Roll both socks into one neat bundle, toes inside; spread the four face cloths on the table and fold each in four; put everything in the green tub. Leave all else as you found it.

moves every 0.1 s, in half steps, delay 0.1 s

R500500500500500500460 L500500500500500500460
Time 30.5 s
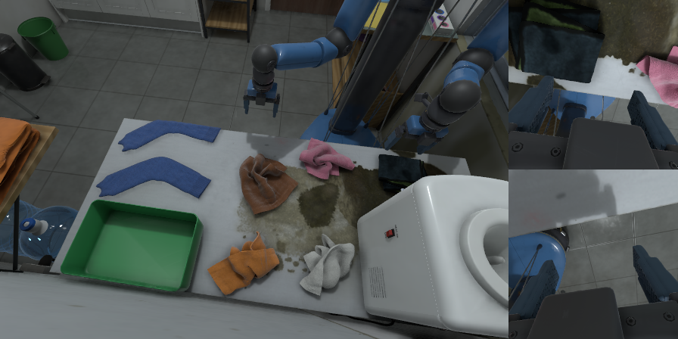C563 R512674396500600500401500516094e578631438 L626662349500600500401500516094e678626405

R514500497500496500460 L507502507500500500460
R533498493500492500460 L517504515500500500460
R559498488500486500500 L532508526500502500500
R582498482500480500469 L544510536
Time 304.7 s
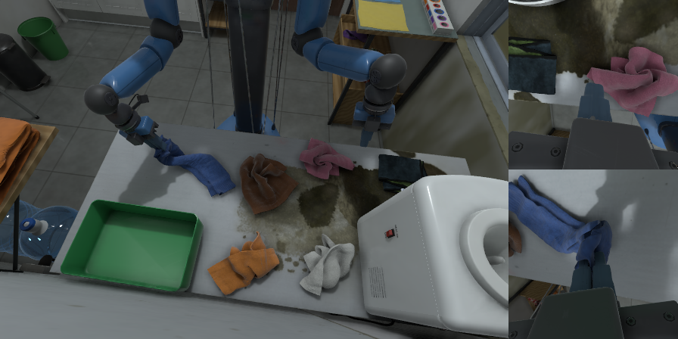C563 R428670354536593498407536506006e435620431 L589651347514597480407520531000e547621427

hold
R500500502
hold
hold
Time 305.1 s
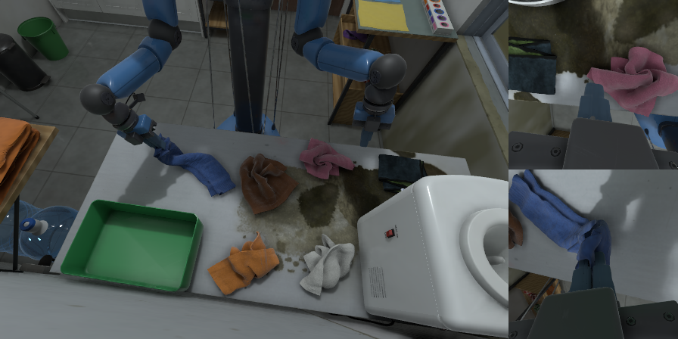C563 R428668354537593500407537502006e434620429 L589651347514597480407520531000e547621427

hold
hold
R505492497498500500500
R511482496496502499500
R517470495494502499500
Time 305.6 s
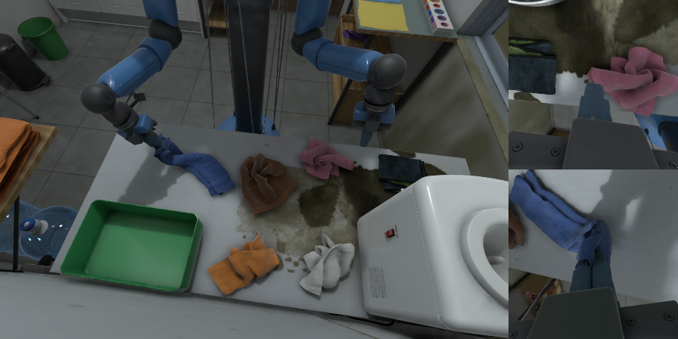C563 R429667354537593498407537502006e434620430 L589651347515597480407520531000e547621427

R523462493494502499500
R525460491494504499500
R525460491492504500500
R527460491492504500500
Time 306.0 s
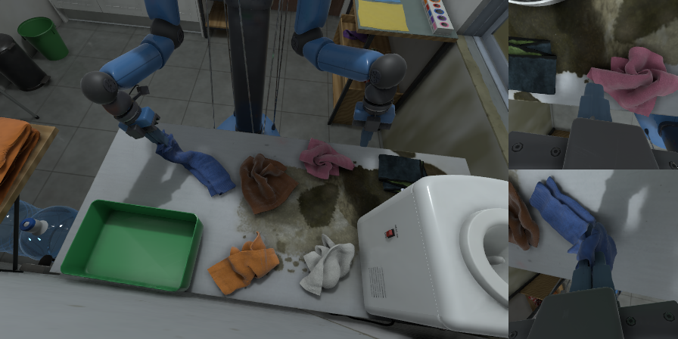C563 R434659352537592493407538502006e435620431 L589651347514597480407520531000e547621427

R529462490492504502500
R531464490492504502500
R531464490492506500500
R530464488494506499500
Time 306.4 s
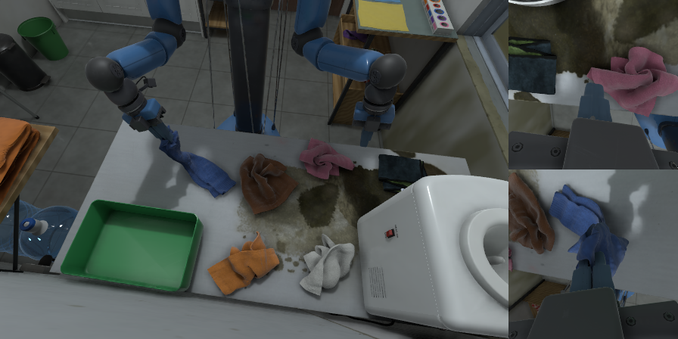C563 R441650350536592485407537504006e437620433 L589651347515597480407520531000e547621427

R528466488494506499500
R523472491494504499500
R517480495496502501500
R509488496498502500500
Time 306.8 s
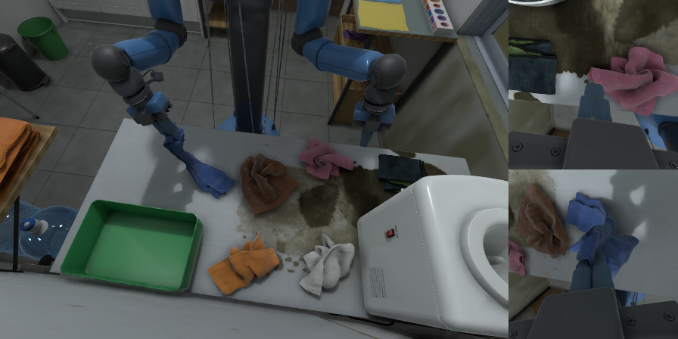C563 R446644348535591480407537505006e438620433 L589651347514597480407520531000e547621427

hold
hold
hold
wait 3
R498504511500494500500
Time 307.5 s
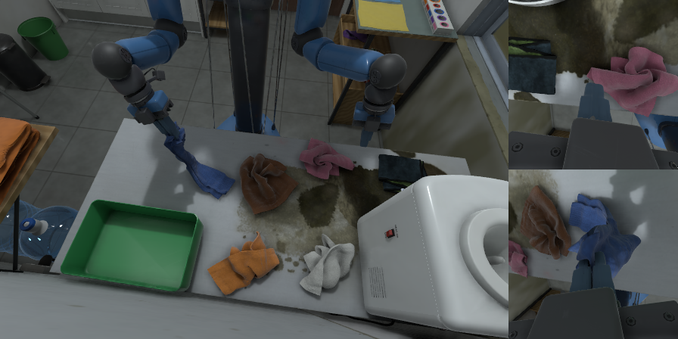C563 R447643347535591480407537506006e438620432 L589651347514597480407520531000e547621427

R494508522500486500500
R491514534500480500500
R488520541500476500500
R480528533504480499500
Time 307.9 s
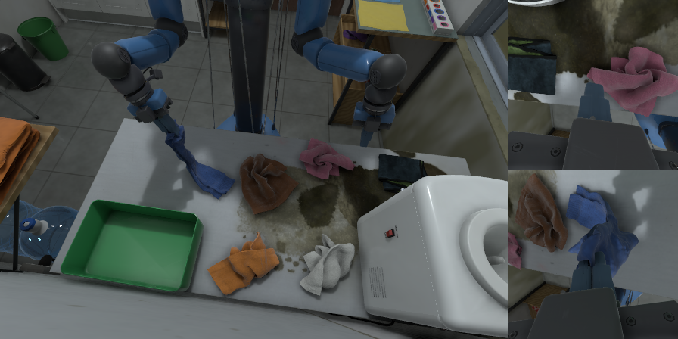C563 R446645352537591483407537497006e438621435 L589651347514597480407520531000e547621427

R475536519508486500500
R471540508511490502500
R470540504509492502500
R472540502509494502500
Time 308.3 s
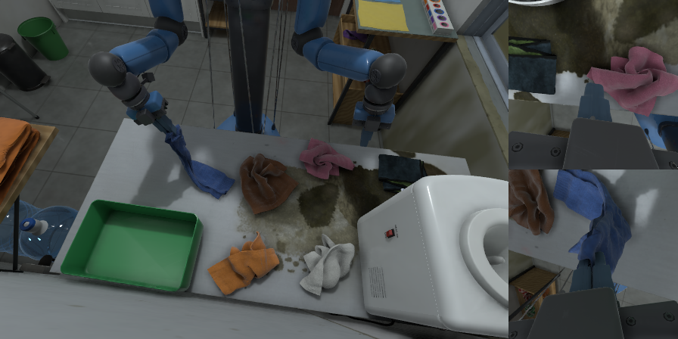C563 R441653357539592492408538488006e437621436 L589651347514597480407520531000e547621427

R470540502509494502500
R470538502507496503500
R469538500507498503500
R467538498505498505500
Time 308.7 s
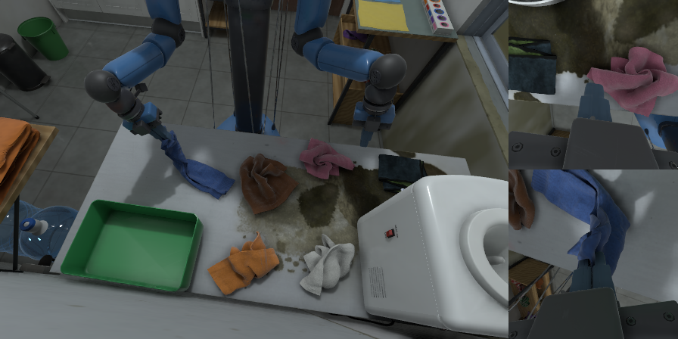C563 R434662357538593499408537486006e436620433 L589651347514597480407520531000e547621427

R467538496503498505500
R466538494501500506500
R466538494501500506500
R468536494504500507500
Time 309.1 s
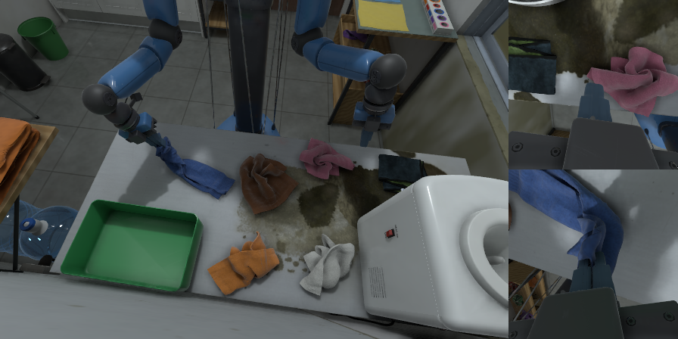C563 R426671356534594503407534486006e434619429 L589651347514597480407520531000e547621427

R468538494504500509500
R470538494500500518500
R474538493495500527500
R480536494496500531500
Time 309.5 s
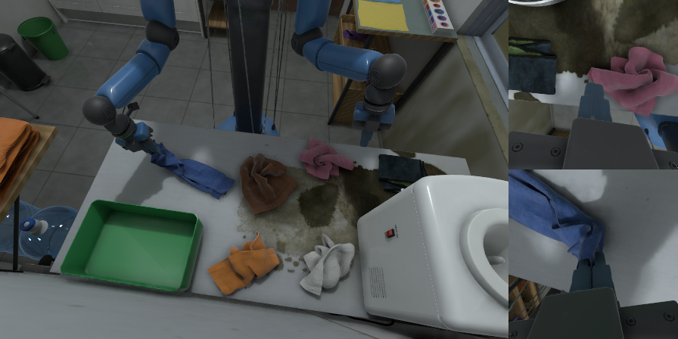C563 R419680355524597504404524487006e434619428 L589651347515597480407520531000e547621427

R483532495496500531500
R487524494495500527500
R491518496496500519500
R496508499498500511500
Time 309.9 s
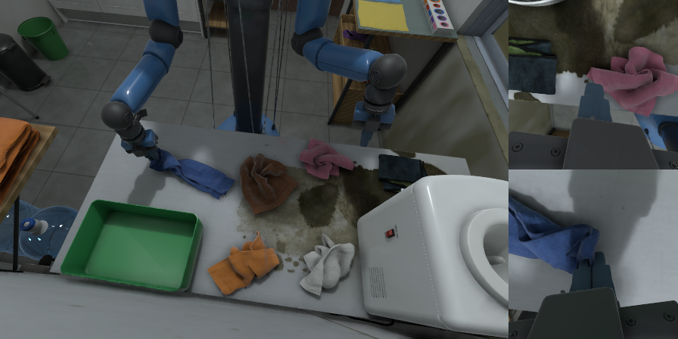C563 R416686354505600501401505486006e435620429 L589651347514597480407520531000e547621427

R498502500
hold
hold
R496498493500496498500
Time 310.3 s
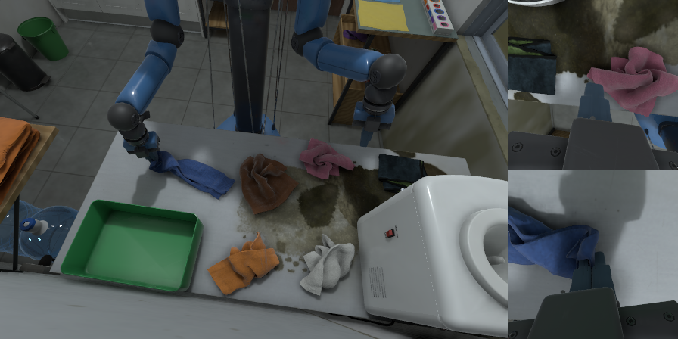C563 R415687353500600500401500486006e436620430 L589651347514597480407520531000e547621427

R493498485501492496500
R487498476502486491500
R484496471502482489500
R484496469502480489500
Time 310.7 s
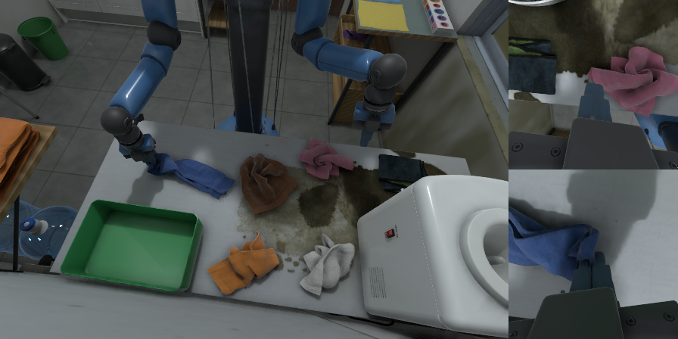C563 R413687349505600502402505478006e434619426 L589651347514597480407520531000e547621427

R484498469502480491500
R483500467501486496500
R481502467498490500500
R481502467498492502500
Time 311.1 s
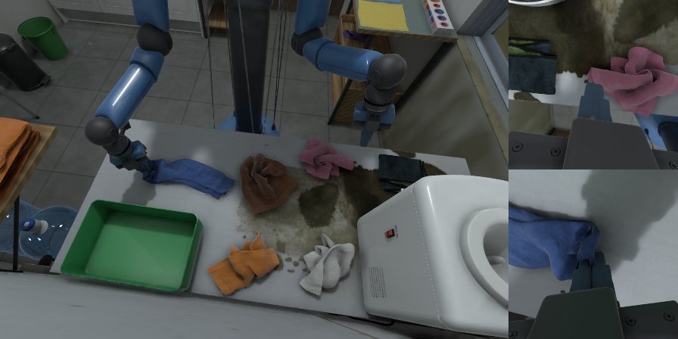C563 R410687342509599504406510467006e430616416 L589651347514597480407520531000e547621427

R483502467499494504500
R487502474499494504500
R490502482
R494500491
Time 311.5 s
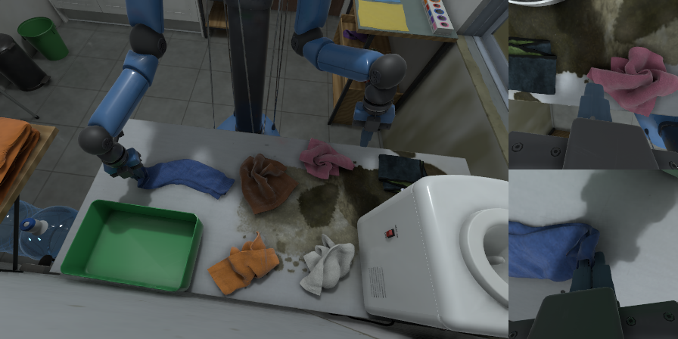C563 R406688336507600503408508462006e427612409 L589651347514597480407520531000e547621427

hold
hold
hold
hold
hold
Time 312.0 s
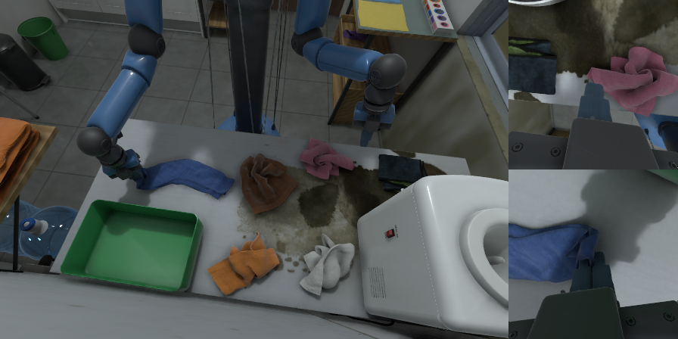C563 R406688335507600503408508462006e427612407 L589651347514597480407520531000e547621427

hold
R500500500497498507500
R500502500493498516500
R502504500490500522500
R502502500487500529500
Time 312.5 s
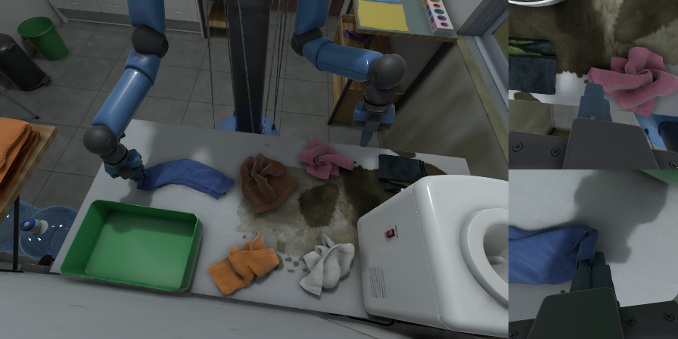C563 R406688335499600500408499461006e429613409 L589651347515597480407520531000e547621427

R502502500486500531500
R502502500486500531500
R500502500488500531500
R500502500488500531500
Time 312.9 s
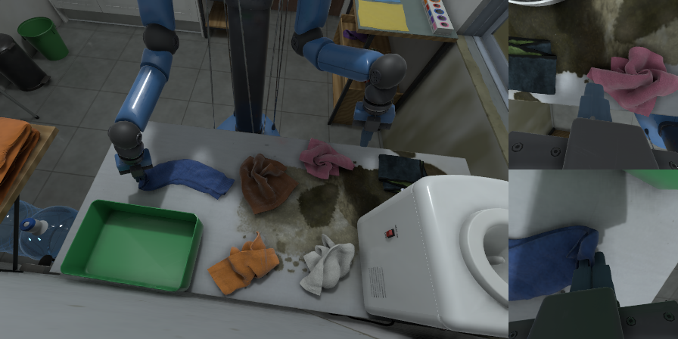C563 R406689335476597490411474463006e434616417 L589651347514597480407520531000e547621427

R502502502486500531500
R502502502486500531500
R502504502486500531500
R505506503488500531500
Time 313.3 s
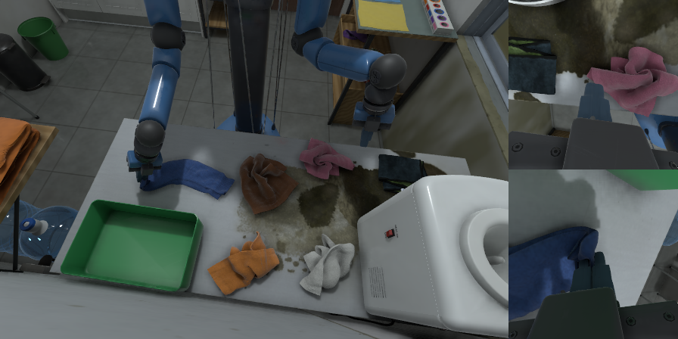C563 R406689335451585480421447467005e439619424 L589651347514597480407520531000e547621427

R504504501488500531500
R504504501485498529500
R505504503485498529500
R507504505488500531500
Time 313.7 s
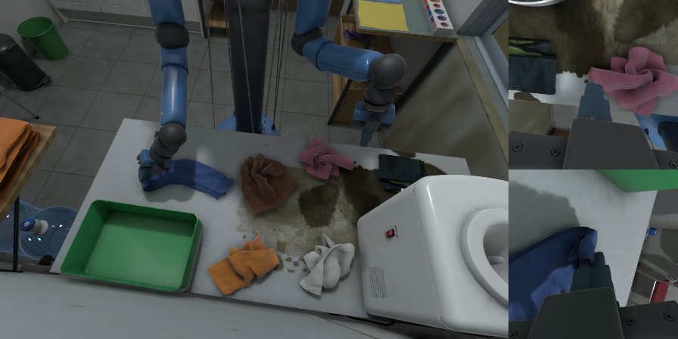C563 R407690335436571472434430472005e441619426 L589651347515597480407520531000e547621427

R511504504489500527500
R513504504492500520500
R516506507494500511500
R518506509497500505500
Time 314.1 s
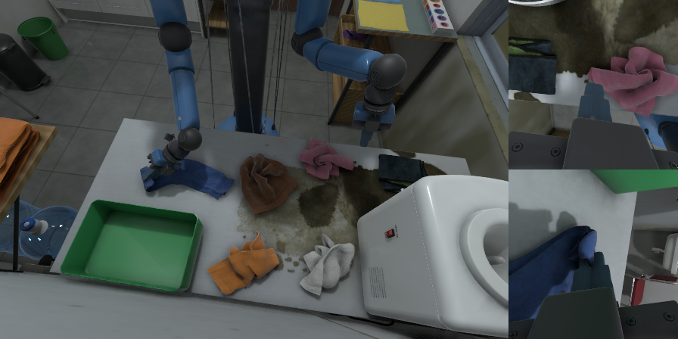C563 R410691336424557468448418478004e443619424 L589651347514597480407520531000e547621427

R520508510
R520508510
R516508507503500495500
R511510506504500491500
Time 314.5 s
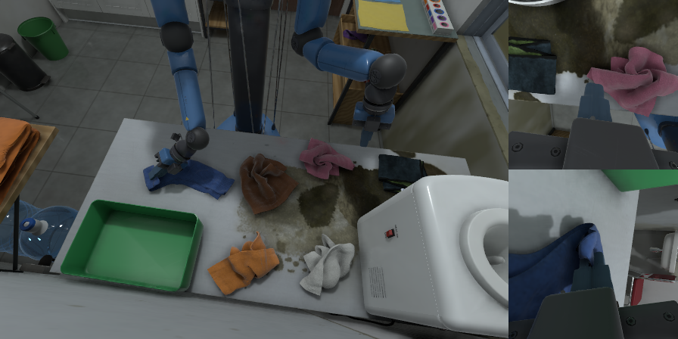C563 R414693338424556467448417478004e445619424 L589651347514597480407520531000e547621427

R507506503502500491500
hold
hold
hold
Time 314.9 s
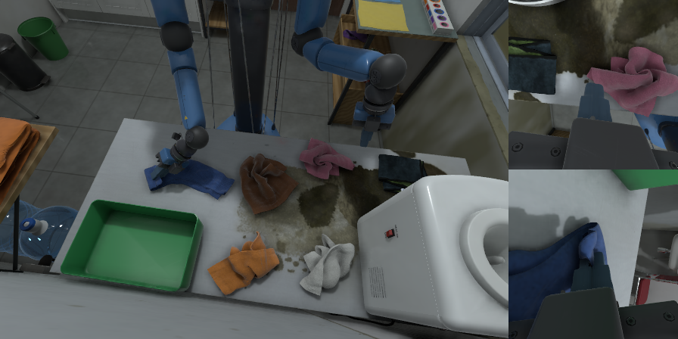C563 R415694339426560468445420477004e444619425 L589651347514597480407520531000e547621427

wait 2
R502502502505502493500
R509502504507502486500
R511500506510500478500
R511502506513500471500
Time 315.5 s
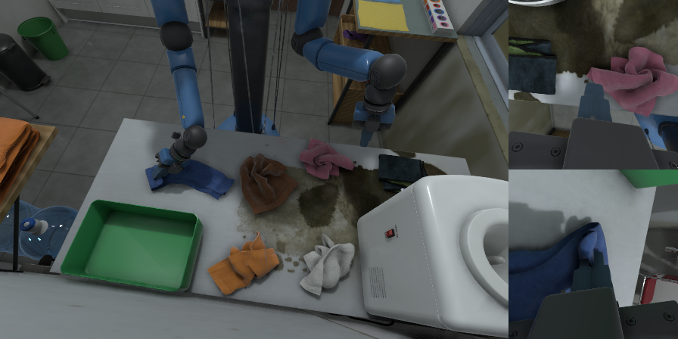C563 R417695339431566471439425475004e444619426 L589651347514597480407520531000e547621427

R509502504514500469500
R507502503514500469500
R504502501514500467500
R502502502514500467500
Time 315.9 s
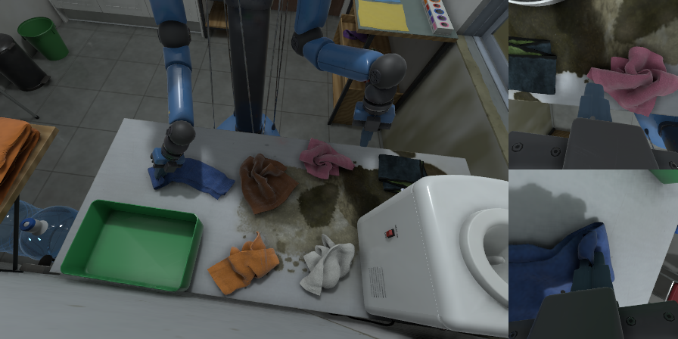C563 R419695340449583479423444468004e442619428 L589651347514597480407520531000e547621427

R502502500512500469500
R500502500512500469500
R500502500511500473500
R500502500509500482500
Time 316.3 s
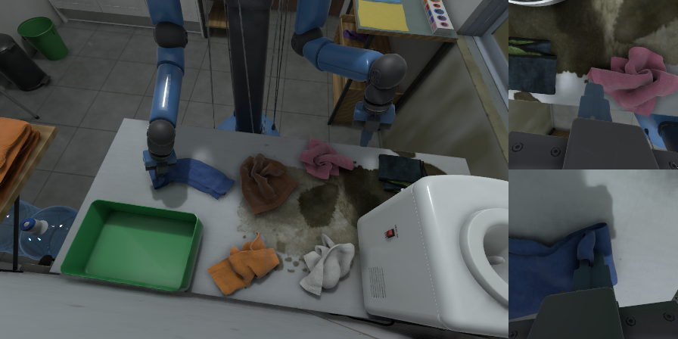C563 R419695340470594487413467464004e440619426 L589651347514597480407520531000e547621427

R500502500504500491500
R500500500
hold
hold
R502498502500500500532
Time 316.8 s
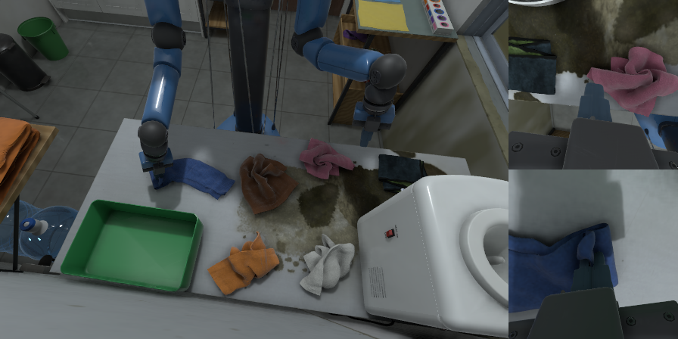C563 R419695340476596490411473463004e438619424 L589651347514597480407520531000e547621427

R504496501
R507496503
R509498504
R511498504
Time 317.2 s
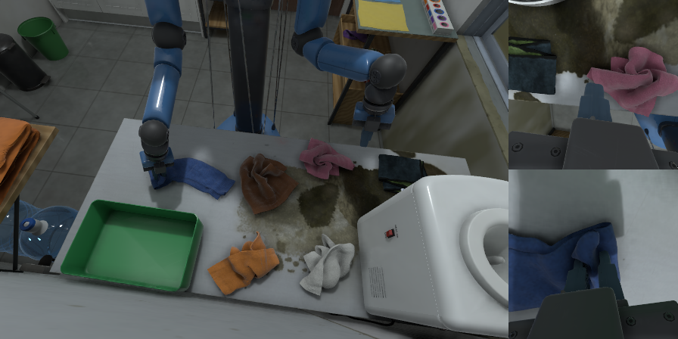C563 R420695341476596490411473463024e439619424 L589651347514597480407520531000e547621427

R511500504
R509500504
R507500505
hold
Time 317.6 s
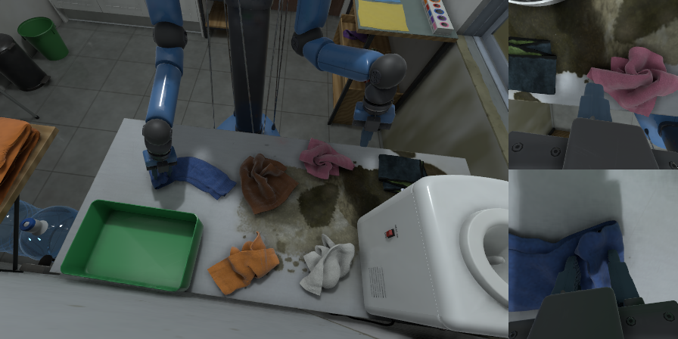C563 R422695341476596490411473463036e439619425 L589651347514597480407520531000e547621427

hold
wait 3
R500502500
R500504500502500498500
R500506500501500496500
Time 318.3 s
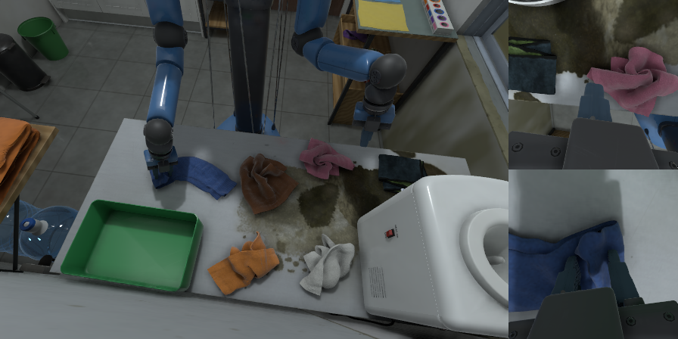C563 R422695342476596490411474463036e439619425 L589651347514597480407520531000e547621427

R500508500501500496500
R500508500
R500504500502500498500
hold
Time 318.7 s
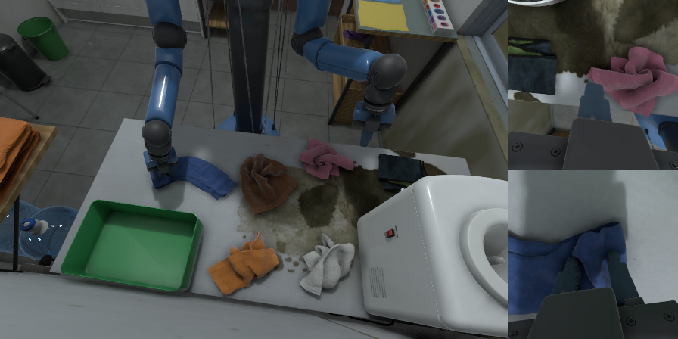C563 R422696342479597491410477462036e439619424 L589651347514597480407520531000e547621427

R498504500
hold
hold
R499502504
R500502510500504500500
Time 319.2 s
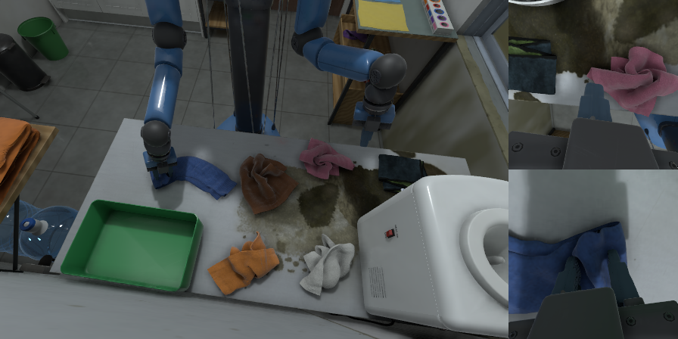C563 R422696342479597491410477462036e439619424 L589651347514597480407520531000e547621427

R501504516500506500500
R502504520500508500500
R501502526500510500500
R500502531500512500500
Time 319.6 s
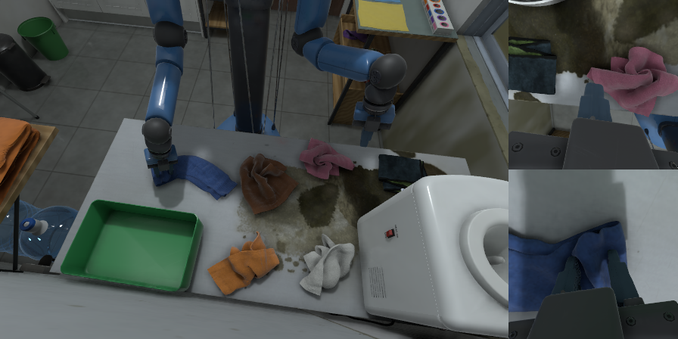C563 R423696345479597492408477467036e439619427 L589651347514597480407520531000e547621427

R502504530502512500500
R504504530502512500500
R504504532500512502500
R502502532500514502500
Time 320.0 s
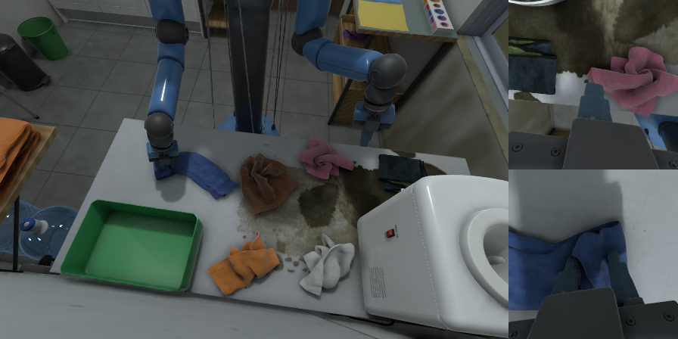C563 R423696352478597494406477476036e440620433 L589651347514597480407520531000e547621427

R504504532500514500500
R506504531500512500500
R506502531502512500500
R506504531502514500500
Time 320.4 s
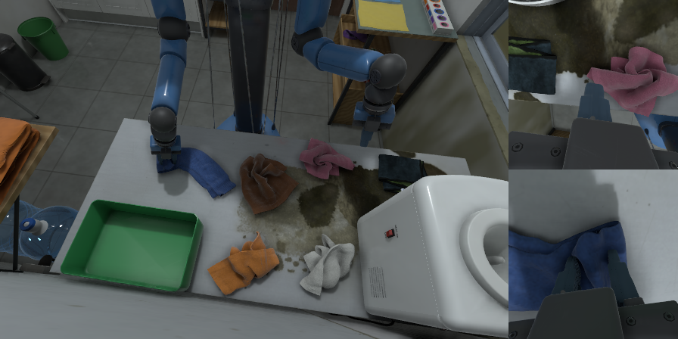C563 R424696357477597495404477485036e440621437 L589651347514597480407520531000e547621427

R506504529500514500500
R506504529500512500500
R505504527502510500500
R507504523502510500500
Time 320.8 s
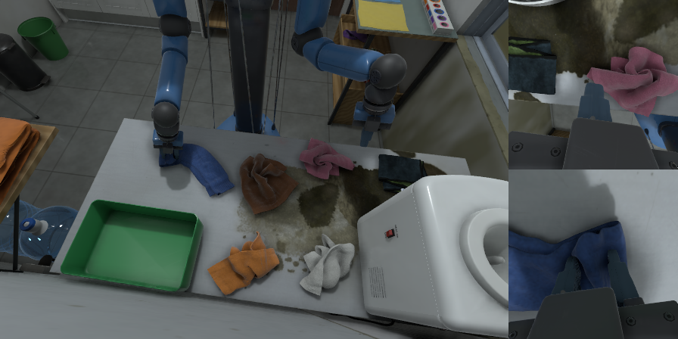C563 R426696363478597498403477494036e440621442 L589651347514597480407520531000e547621427

R505504517
R502502512500504502500
R502502508
hold
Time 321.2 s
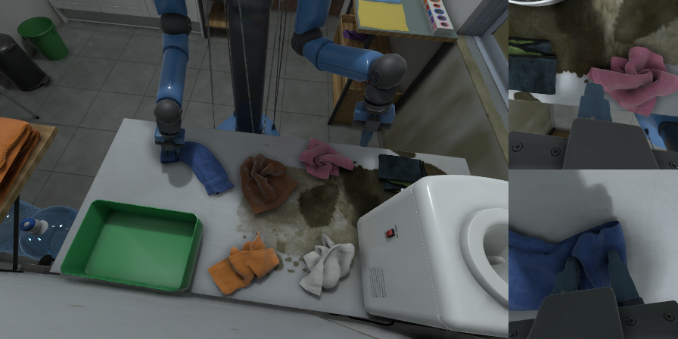C563 R427696366477597499403477498036e440621444 L589651347514597480407520531000e547621427

R498504502
R498504502
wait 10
R500498502501500496497
R500490502501500494500
R500482502500500490500
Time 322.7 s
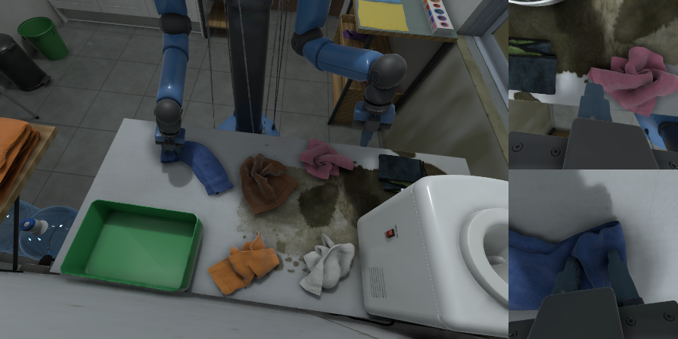C563 R427696366479598499402479498036e440621445 L589651347514597480407520531000e547621427

R498478500499500486500
R496482499500500480500
R492490500501500473500
R485496499502500469500
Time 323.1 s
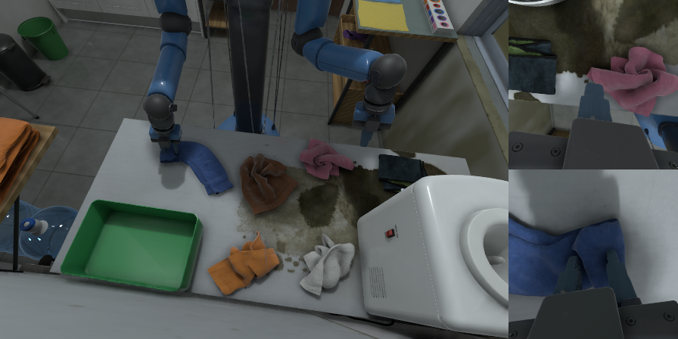C563 R427692366489599499401489498033e440621446 L589651347514597480407520531000e547621427

R481498498502500467500
R482498500502500467500
R482496500502500467500
R484498499502500467500
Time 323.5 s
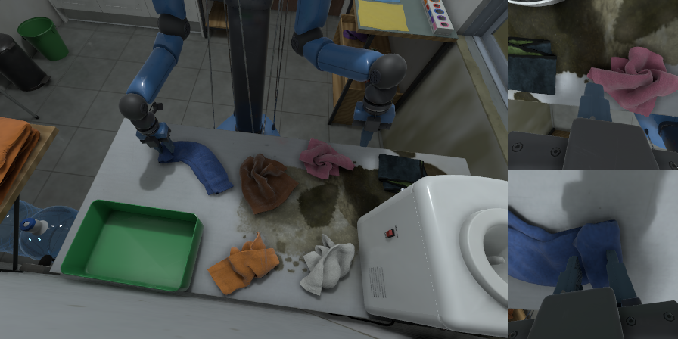C563 R423692366517599500401517498033e438621440 L589651347514597480407520531000e547621427

R487500498500500469500
R490506500500500480500
R492512502500500490500
R496516501500500492500
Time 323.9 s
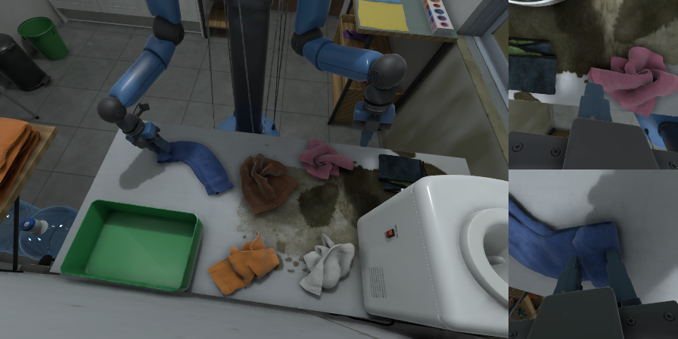C563 R420692366535594500406535498033e435621436 L589651347514597480407520531000e547621427

R498518500501500494500
R498516500501500496500
R500512500499500496500
hold
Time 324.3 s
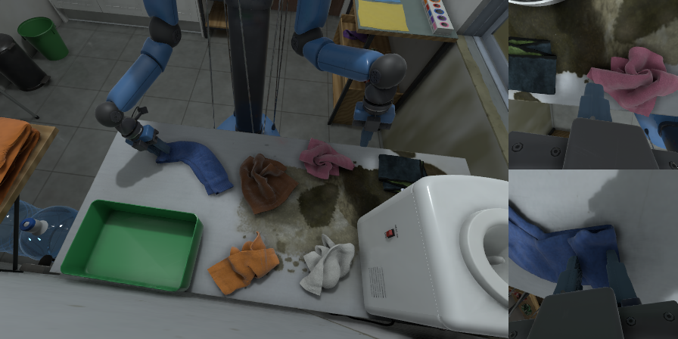C563 R419696366540592501408540498033e433620433 L589651347514597480407520531000e547621427

hold
hold
hold
R500500500
R498492500
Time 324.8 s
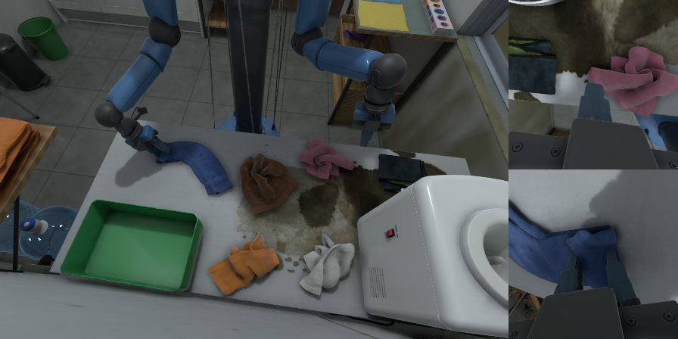C563 R419696366540591500409540498032e433620433 L589651347514597480407520531000e547621427

R494484501
R488480500
R484486501
R484494499
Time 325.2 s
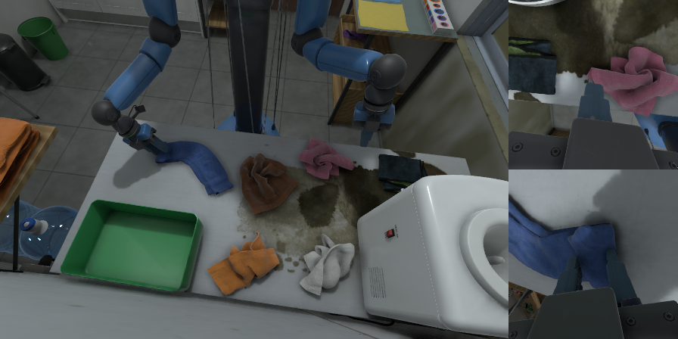C563 R417692366540591500409540498033e433620433 L589651347514597480407520531000e547621427

R490500500
hold
hold
hold
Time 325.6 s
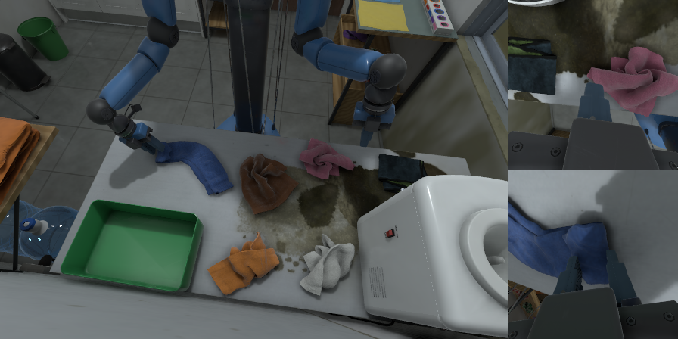C563 R415692366541591500409541498033e432620432 L589651347515597480407520531000e547621427

R500504500
R500508500
R498512500
R498516500
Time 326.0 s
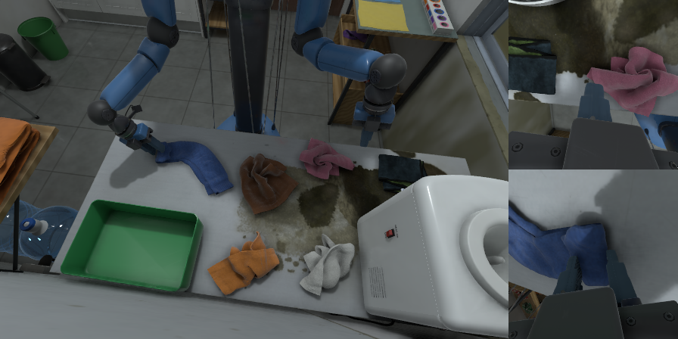C563 R415693366540591500409540498033e432620432 L589651347514597480407520531000e547621427

R498514500
R500510500
R500504500
hold
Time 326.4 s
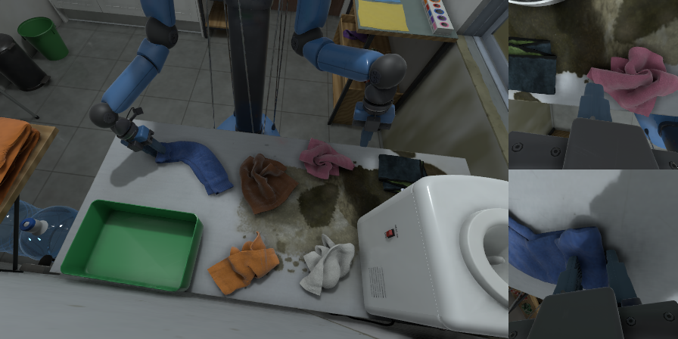C563 R415696366540591500409540498033e431620431 L589651347514597480407520531000e547621427

hold
R502502502500500500467
R504506501
R506504501
R510504500
R513504502
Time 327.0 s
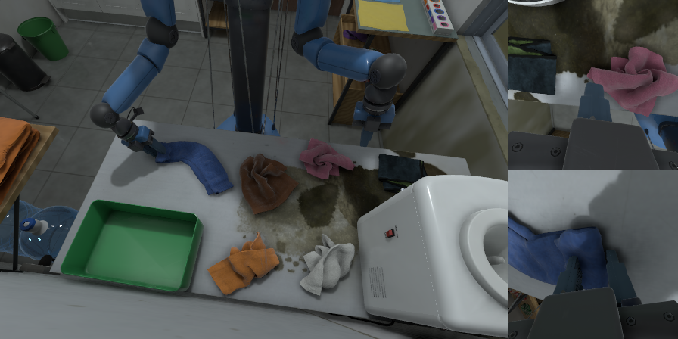C563 R415696366540592500408540498034e432620432 L589651347514597480407520531000e547621427

R510502500
R508500500
hold
R502500500
